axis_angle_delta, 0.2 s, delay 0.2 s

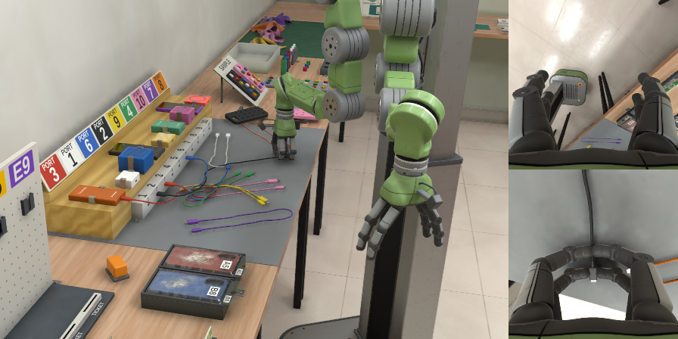R 134 -422 1, 0 0 -100, -3 -100 0, 0, tips 18 -7 131, 18 6 131, -18 11 129, -18 -12 130. L 249 578 255, 0 0 -100, 100 10 0, 126, tips 18 74 147, 18 -74 147, -18 -74 147, -18 74 147. Base. Camera 847 1561 893, -27 -87 -41, -96 28 3

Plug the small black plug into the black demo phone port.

right position: -0.1 0.0 2.6; gripper: 0.0; thumb: 0.0 2.1 -1.8; index: 0.0 -3.0 -2.8; middle: 0.0 -2.9 -2.3; ring: 0.0 3.0 -2.4
left position: 0.0 0.0 0.0
base: 0.0 0.0 0.0
